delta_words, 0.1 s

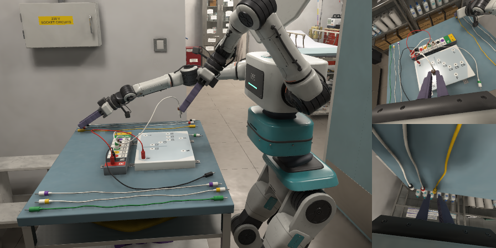R -484 486 1443, -84 53 -6, 7 0 -100, 23. L -15 337 1175, -59 80 -6, 10 15 98, 13. Base. Camera 523, 0 32 95, 100 2 0

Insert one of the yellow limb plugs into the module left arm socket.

R right 0 L left 29 down 37 away 41 tipaway 7 ccw 3 tipleft 5 close 13 B500500500
